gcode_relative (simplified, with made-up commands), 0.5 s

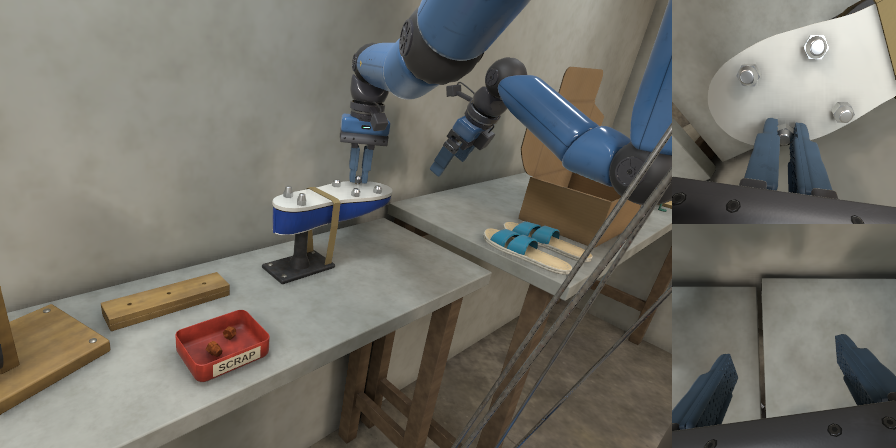R 432 -383 192, 43 -21 -88, -7 -98 20, 94. L 537 -176 165, 0 0 -100, 75 66 0, 15. Camera 36 544 431, 55 -73 -40, -77 -64 10

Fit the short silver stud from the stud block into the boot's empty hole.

T2 G91 G1 X-0.1 Y0.5 Z0.9 A0.0 B0.0 C-57.8 S0.0
